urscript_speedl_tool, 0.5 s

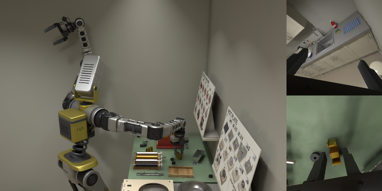R 219 907 1715, -1 100 0, 94 1 34, 34. L -602 182 1933, -89 42 -20, 21 75 63, 110. Base. Camera 1806, 0 29 96, 100 1 0

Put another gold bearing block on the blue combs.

speedl(in_tool([0.000, 0.000, 0.025, 0.00, 0.00, 0.00]), a=5) # right
rq_move(175) # right
speedl(in_tool([0.000, 0.000, 0.000, 0.00, 0.00, 0.00]), a=5) # left
rq_move(0) # left
set_base([0.000, 0.000, 0.000])
